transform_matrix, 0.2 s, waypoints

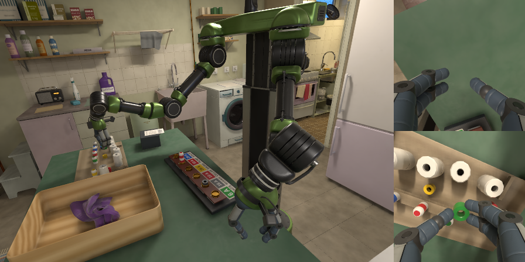R 726 -343 114, 0 1 -100, -23 97 0, 15, tips 0 -16 145, 12 16 147, -12 16 147. L 598 471 113, 0 0 -100, 77 -63 0, 30, tips 0 24 145, 12 -23 147, -12 -23 147. Base. Camera 902 685 529, -55 -74 -38, -78 62 -7
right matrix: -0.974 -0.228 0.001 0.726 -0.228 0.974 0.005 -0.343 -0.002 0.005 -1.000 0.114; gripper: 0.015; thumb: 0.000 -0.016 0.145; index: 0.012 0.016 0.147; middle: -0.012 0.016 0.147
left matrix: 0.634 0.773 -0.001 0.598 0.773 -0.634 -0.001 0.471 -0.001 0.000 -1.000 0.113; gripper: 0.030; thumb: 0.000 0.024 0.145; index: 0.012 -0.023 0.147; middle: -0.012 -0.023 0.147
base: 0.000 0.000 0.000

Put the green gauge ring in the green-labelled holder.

right matrix: -0.766 -0.643 -0.001 0.686 -0.643 0.766 0.011 -0.236 -0.006 0.009 -1.000 0.129; gripper: 0.001; thumb: 0.000 -0.009 0.142; index: 0.012 0.009 0.144; middle: -0.012 0.010 0.144
left matrix: 0.635 0.773 -0.002 0.599 0.773 -0.635 0.005 0.471 0.002 -0.005 -1.000 0.113; thumb: 0.000 0.024 0.146
